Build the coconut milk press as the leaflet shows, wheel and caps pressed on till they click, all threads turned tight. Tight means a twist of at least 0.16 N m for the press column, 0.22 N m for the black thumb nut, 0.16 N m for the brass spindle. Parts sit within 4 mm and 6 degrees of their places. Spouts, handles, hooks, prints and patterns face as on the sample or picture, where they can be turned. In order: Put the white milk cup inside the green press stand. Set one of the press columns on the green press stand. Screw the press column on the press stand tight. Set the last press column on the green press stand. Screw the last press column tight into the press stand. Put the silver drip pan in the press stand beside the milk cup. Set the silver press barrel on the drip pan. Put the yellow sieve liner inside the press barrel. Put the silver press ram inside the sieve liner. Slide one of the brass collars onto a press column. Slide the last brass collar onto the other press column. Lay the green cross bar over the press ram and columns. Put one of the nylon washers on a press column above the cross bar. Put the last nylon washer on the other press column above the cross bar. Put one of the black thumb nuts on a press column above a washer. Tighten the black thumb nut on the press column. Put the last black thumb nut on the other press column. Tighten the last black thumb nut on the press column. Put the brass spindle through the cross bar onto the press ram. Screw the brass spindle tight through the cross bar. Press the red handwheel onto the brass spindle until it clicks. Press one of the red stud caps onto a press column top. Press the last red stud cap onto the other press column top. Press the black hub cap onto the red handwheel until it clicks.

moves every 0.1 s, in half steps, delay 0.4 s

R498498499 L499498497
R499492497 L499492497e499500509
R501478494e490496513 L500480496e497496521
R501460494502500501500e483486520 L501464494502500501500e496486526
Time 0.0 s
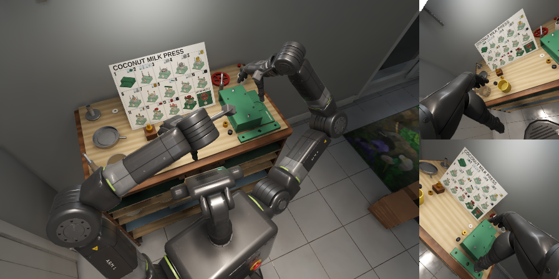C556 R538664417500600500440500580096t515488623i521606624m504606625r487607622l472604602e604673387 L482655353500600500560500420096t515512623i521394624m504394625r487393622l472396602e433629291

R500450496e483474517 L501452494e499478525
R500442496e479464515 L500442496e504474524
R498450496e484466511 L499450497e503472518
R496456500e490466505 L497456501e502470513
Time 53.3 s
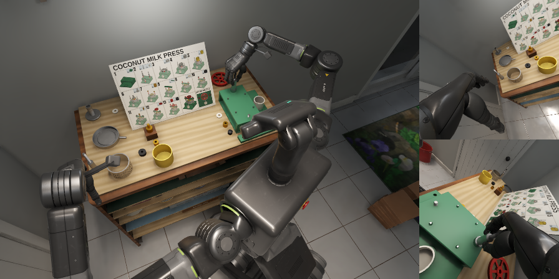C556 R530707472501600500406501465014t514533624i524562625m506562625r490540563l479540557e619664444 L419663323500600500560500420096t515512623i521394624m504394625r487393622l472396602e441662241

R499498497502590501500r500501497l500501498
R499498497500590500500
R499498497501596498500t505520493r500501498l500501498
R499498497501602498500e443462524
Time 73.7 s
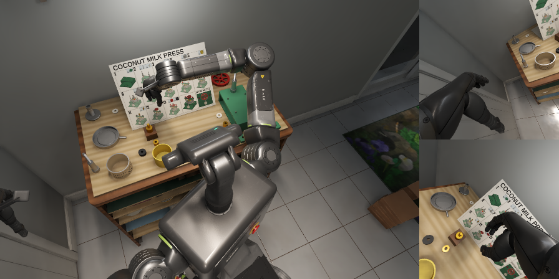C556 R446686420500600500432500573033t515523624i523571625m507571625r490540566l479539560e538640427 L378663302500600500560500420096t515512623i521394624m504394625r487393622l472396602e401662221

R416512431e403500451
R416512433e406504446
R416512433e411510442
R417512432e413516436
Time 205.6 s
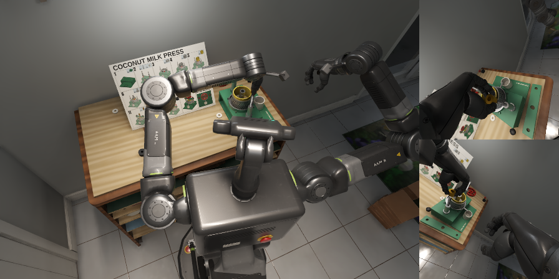C556 R596663422500600500463500593028t515525624i524568625m507568625r490540566l478540559e653659357 L546681432500600500471500404015t515469625i524440626m506438625r490457556l478458551e462640384

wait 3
L499504497
L501508498499500497500
L501510498t500485495m500507498
L498510499
L499510497
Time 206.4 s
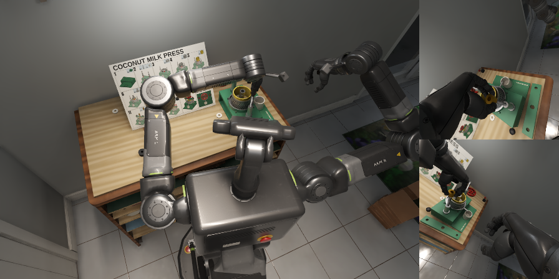C556 R596663423500600500463500593028t515525624i524568625m507568625r490540566l478540559e653659357 L545681432500600500471500404015t515469625i524440626m506438625r490457556l478458551e462639384

L499506497
L497502498t500490497i499507498m500505498
L497500498
hold
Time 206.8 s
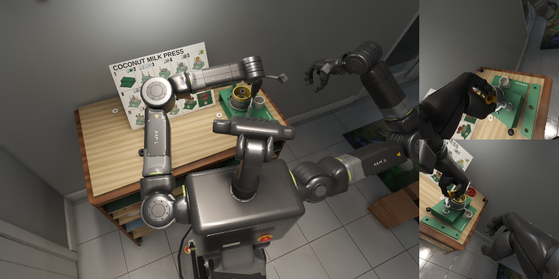C556 R596663423500600500463500593028t515525624i524568625m507568625r490540566l478540559e653659357 L546683432501600500471500404015t515469624i524440626m506438625r490457556l478458551e462641384

hold
hold
hold
hold
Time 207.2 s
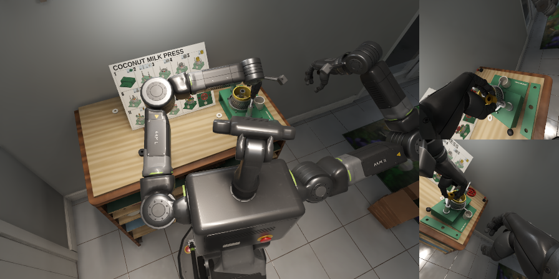C556 R596663423500600500463500593028t515525624i524568625m507568625r490540566l478540559e653659357 L546685432501600500471500404016t515469624i525440626m506438625r490457556l478458551e462641385

L498506499
L498518499
L499532497
L498542496
L497546498
L498544499
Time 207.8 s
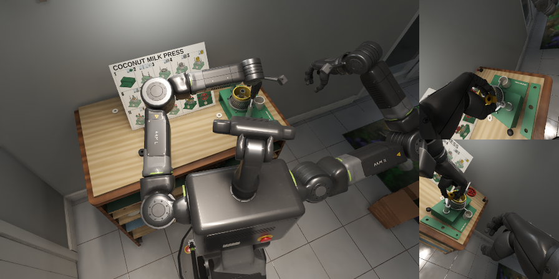C556 R596663423500600500463500593028t515525624i524568625m507568625r490540566l478540559e653659357 L546686432501600500471500404016t514470624i525440626m506438625r490457556l478458551e462642385

L498532499e501510503
L497522498
L497510498t502489497
L498508499e501518505
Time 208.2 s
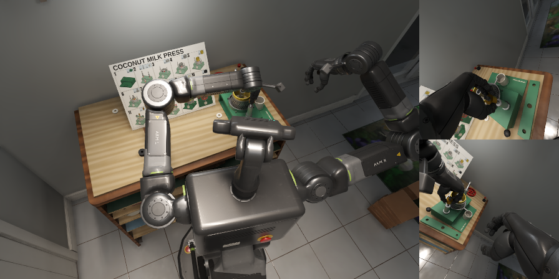C556 R596663423500600500463500593028t515525624i524568625m507568625r490540566l478540559e653659357 L546695432501600500471500404016t514470624i525440626m506438625r490457556l478458551e461647387

L498504499e500524507
Le501518505
Lt501488497m500505498
hold
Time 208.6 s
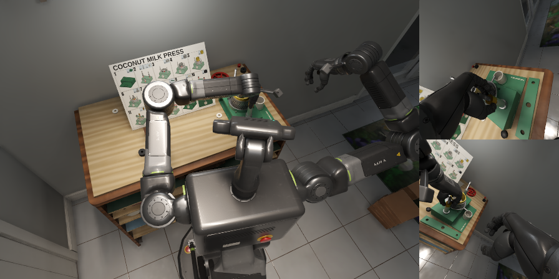C556 R596663423500600500463500593028t515525624i524568625m507568625r490540566l478540559e653659357 L546700432501600500471500404016t515470624i525440626m506438625r490457556l478458551e461649387

Lt501486496i498508497m500506497
Lt501485496m500507498
hold
Lt501486496i498507498m500505498
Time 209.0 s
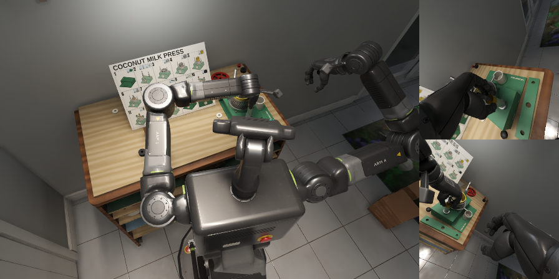C556 R596663423500600500463500593028t515525624i524568625m507568625r490540566l478540559e653658357 L546700432501600500471500404016t515470624i525440626m506438625r490457556l478458551e461651388

Lt501485496i498508498m500506498
hold
L498502499t501488497i499506498m500505498
L498500499t500496499i500502499m500502499
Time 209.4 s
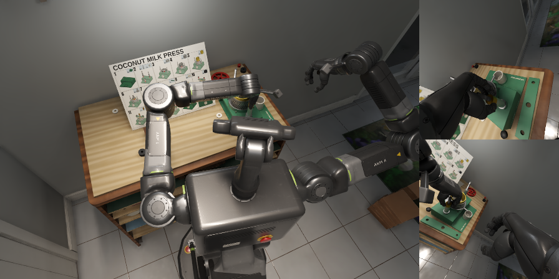C556 R596663422500600500463500593028t515525624i524568625m507568625r490540566l478540559e653659357 L546701432501600500471500404015t515470624i524440626m506439625r490457556l478458551e461651388

Lt500501500i500499500m500499500
Lt500501500i500498500m500498500
Lt500502500i499498500m500498500
Lt500502500i500497500m500497500
L499496497t500505500i500493500m500495500r500501501l500501501
L498486496t500503500r501503503
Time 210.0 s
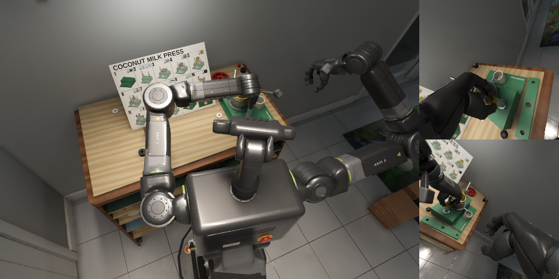C556 R596663422500600500463500593028t515525624i524568625m507568625r490540566l478540559e653659357 L546701432501600500471500404018t515471625i525439626m506438625r490457556l478458551e461651388

L497470498t500501500i499496500r500502506l501502505
L498446499r500501504l501501503
L498426499r500500503l501501506
L499418497r500500502
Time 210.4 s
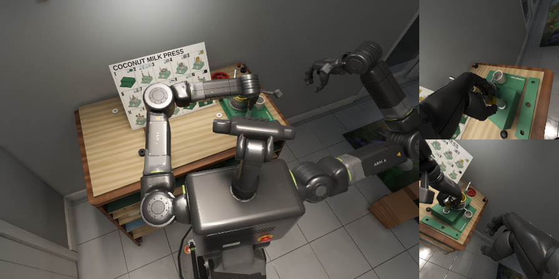C556 R596663423500600500463500593028t515525624i524568625m507568625r490540566l478540559e653659357 L546701432501600499471500404026t515475625i525434626m506434625r490458556l478458551e461651388

L496424495r500500502l500501504
L487438495r500500502l500500502e500460484
L473452491r500500502l500500501e483464483
L454464484r500500502e463476485
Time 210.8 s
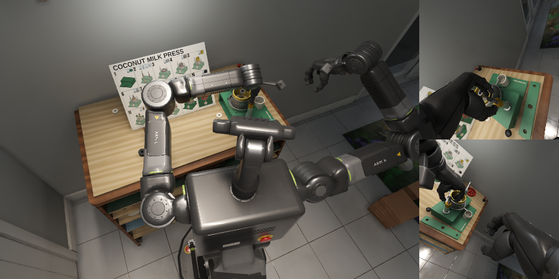C556 R596663423500600500463500593028t515525624i524568625m507568625r490540566l478540559e653659357 L546686432501600500472500404028t515475625i524432626m506432625r490460562l479460557e462645386

L437470476500498500500r500500502
L418478469500496500500
L405482464500494500500
L401486464500492500500
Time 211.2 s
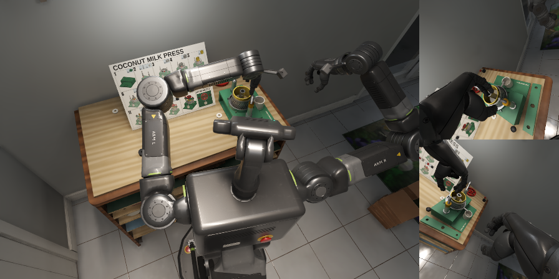C556 R596664423500600500463500593028t515525624i524568625m507568625r490540566l478540559e653659357 L542676431501600500471500404028t515475625i524432626m506432625r490460564l478461559e460639384

L399490463500492500500e416496461
L396490463499492502500e414496453
L397490462499492502500
L399492463497492501500
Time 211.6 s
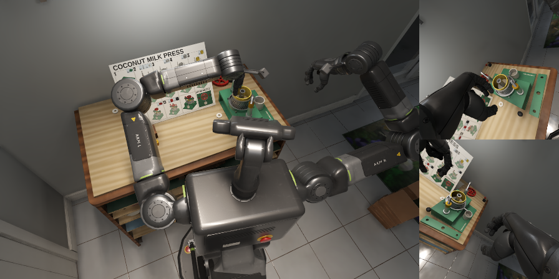C556 R596663423500600500463500593028t515525624i524568625m507568625r490540566l478540559e653659357 L522672424502600500476501403028t515475625i524432626m506432625r490460566l478461559e439637377

L399492463497492501500
L396490463499490502500
L396490463500490500500e430514430
L399490463500492500500
